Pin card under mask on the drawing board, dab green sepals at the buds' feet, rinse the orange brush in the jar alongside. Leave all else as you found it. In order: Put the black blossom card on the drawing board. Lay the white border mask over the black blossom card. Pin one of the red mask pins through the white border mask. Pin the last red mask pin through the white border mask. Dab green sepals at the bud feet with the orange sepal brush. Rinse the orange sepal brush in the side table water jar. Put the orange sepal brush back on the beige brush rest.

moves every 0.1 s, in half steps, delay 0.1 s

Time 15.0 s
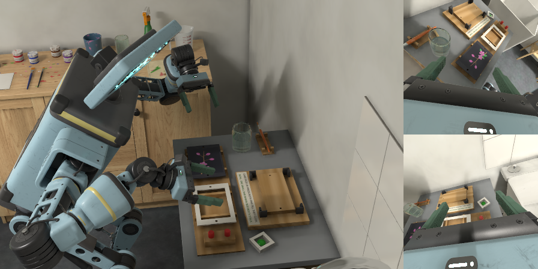C536 R503735512590541516515506401110e395727455 L493750635534562429419481445110e454779714

hold
R502498499
R507494501503500497500
R515486504507498491500
R524474509511498486500
R530464513516496482500
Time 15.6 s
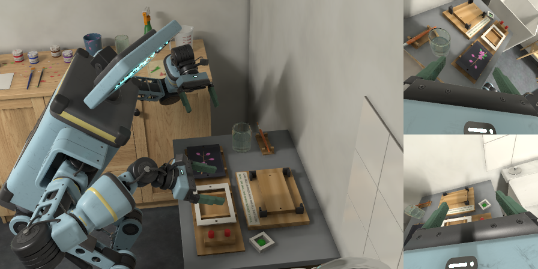C536 R505734512591538518516508402110e396728454 L493750635534562429419481445110e454779714

R536454517520494476500
R540446522523490473500
R541440530526486469500
R540434537526482469500
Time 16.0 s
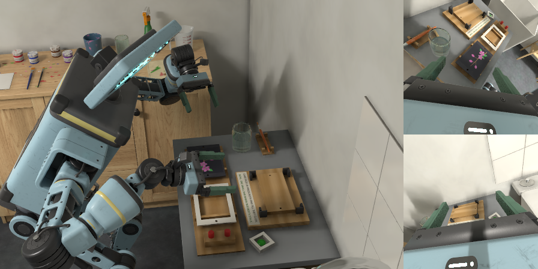C536 R512724516595519526523519405110e403732454 L493750635534562429419481445110e454779714

R536432548525478467500e559526505 Le500500500
R532434558522472466500e562516508
R524432575519464468500e571512513
R515446585514460472500e573510516
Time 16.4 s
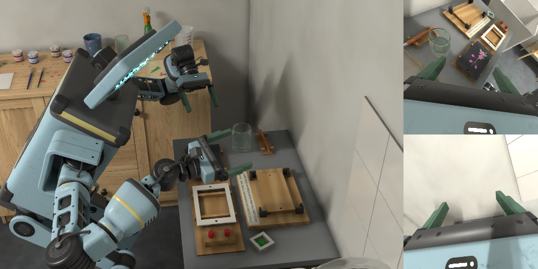C536 R521709526590489543544528415110e415738455 L493750635534562429419481445110e454779714

R506458593507458475500e572506519
R497472604499454478500e573498523
R489486610493452483500
R482506615483452490500
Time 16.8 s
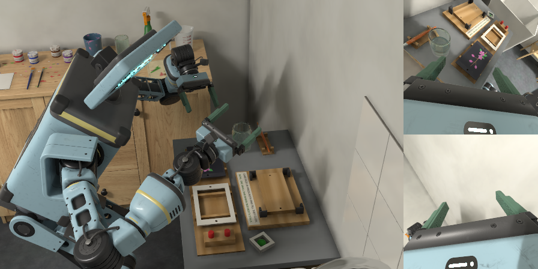C536 R522700547568471568574521435110e431739459 L493750635534562429419481445110e454779714

R479522612475454493500e569472538
R477538602468458496500e559472535
R479554592463462501500e556468539
R482560580460468502500e549468538
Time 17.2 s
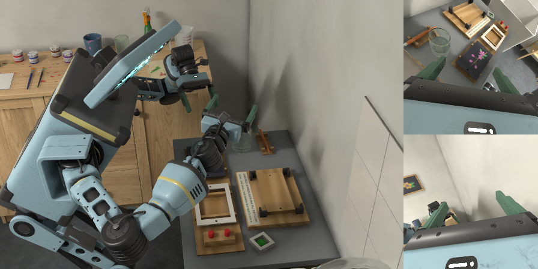C536 R518704572538483591593507463110e446734467 L493750635534562429419481445110e454779714

R487566565458474503500e545464537
R493568549457480506500e535462535
R497562534459486505500e530466533
R500556524462492503500
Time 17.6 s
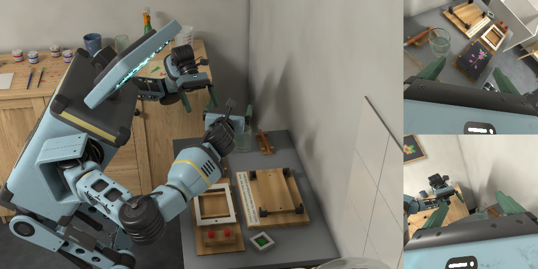C536 R515718587518514597598502482110e456726476 L493750635534562429419481445110e454779714

R502546514468494503500
R503536507475496502500
R503526503483498501500
R503514501489500500500
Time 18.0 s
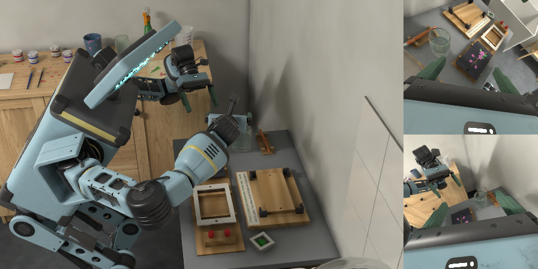C536 R516729591512538592599500487110e460720481 L493750635534562429419481445110e454779714

hold
hold
R500498500e501510497 L500498500
R498488501e506522499 L500488500e493478514
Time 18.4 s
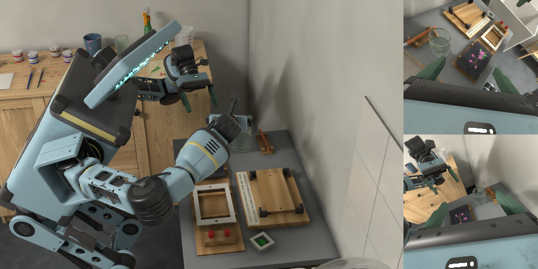C536 R516731591512543590599500487110e461718482 L493750635534562429419481445110e454779714

R497470499e510524502 L500472500e486450528
R499454498e511518506 L498458501e485432531
R500450500e512512512 L498450501e489430524
R503450501e511508515 L500450500e493434518
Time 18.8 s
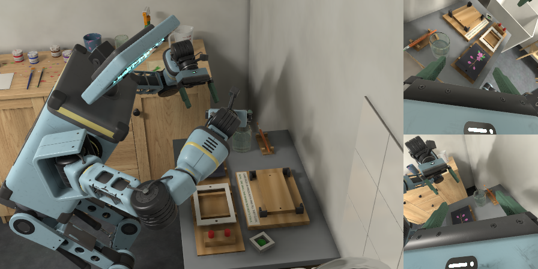C536 R516724591512542590599500487110e463722483 L493744635534562429419481445110e452769719

R502456499e511506515 L502456499e491442515
R502468499e506508515 L500468500e486450513
Re506518515 L500484500e482466514
L501498502e489486509
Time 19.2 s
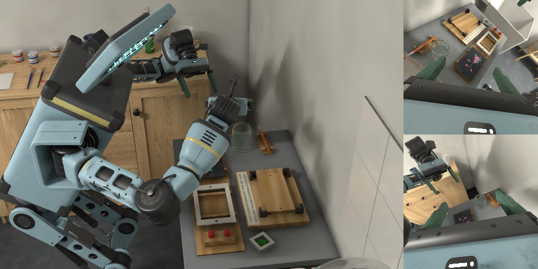C536 R516715591512542590599500487110e465724486 L493735635534562429419481445110e450756722

hold
R502498499
hold
R500498500500500500460 L499498498500500500460
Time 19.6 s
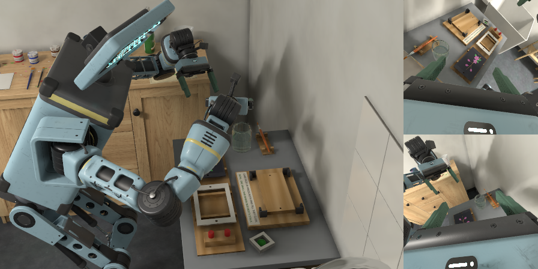C536 R516715591512542590599500487110e465726487 L493735635534562429419481445110e449754723

R496510500499508503460 L505506496501494502460
R489526496495518504460 L512516493503488503460
R485536491492526508460 L515522489505480502460
R484544489491530508460 L517528488508476503460
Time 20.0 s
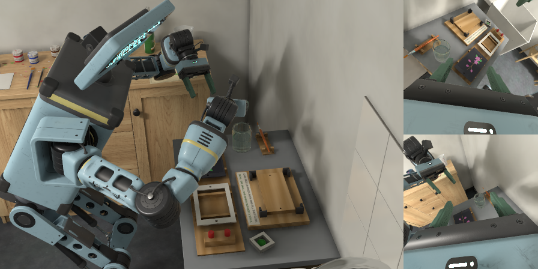C536 R515718590517544588598502480079e464725485 L495736634536563431422481441072e450754722

R483548490490532511460 L517532488509474505460
R483550490490532511460 L515532489509474505460
R483548490490532511464 L511532491508474503472
R482548488490534511500 L507530491508474503500
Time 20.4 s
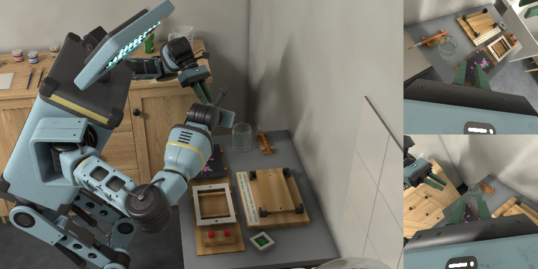C536 R511728588533552579590506457021e459722479 L498743631546568443435482426014e453755719

R482546488490534511500 L505530491509474505500
R482548488491532510500 L501532493509474505500
R482548488491532510500 L500532496507472506500
R481548486490534511500 L496530495506472504500
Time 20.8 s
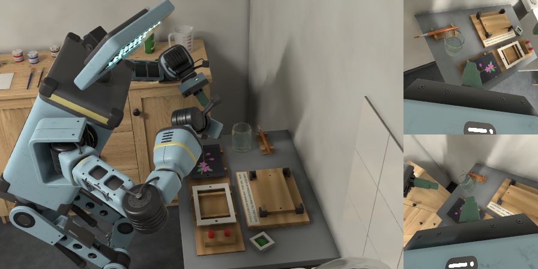C536 R507739585547561564576509436000e458721478 L499750629554573458452485414000e458756714

R481548486490534511500 L492530497508474503500e520498476
R479548487490532511500 L490530498509474505500e521484484
R479548487490532511500 L488530498509474505500e521480484
R479546487490532511500 L484532498509474505500e523480482
